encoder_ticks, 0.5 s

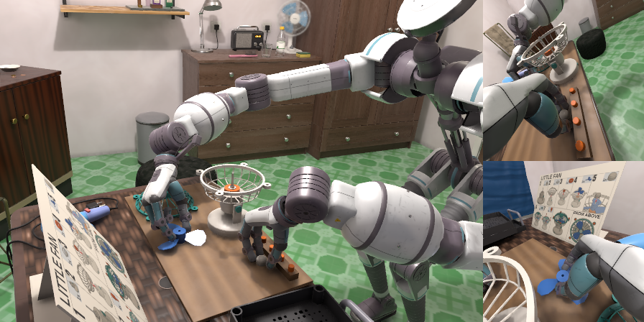R joints 112 26 -83 61 110 -44 6, 955 9 760, -25 51 -82, 90 44 0, 17, tips 21 32 154, 22 85 155, 8 54 93. L joints 88 40 -44 88 84 -78 -41, 808 181 750, 0 0 -100, -27 96 0, 26, tips 22 -35 154, 34 -80 155, 9 -81 155. Torso joints 277. Base. Camera 1246 836 1338, -45 -80 -40, -88 47 5
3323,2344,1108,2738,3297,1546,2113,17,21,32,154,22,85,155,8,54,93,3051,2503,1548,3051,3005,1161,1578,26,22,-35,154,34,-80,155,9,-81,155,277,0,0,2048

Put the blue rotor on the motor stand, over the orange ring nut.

3324,2344,1105,2740,3293,1551,2120,0,22,40,152,24,76,153,9,54,90,3050,2501,1547,3046,3008,1162,1569,4,22,-44,152,34,-75,154,9,-76,154,276,0,0,2048
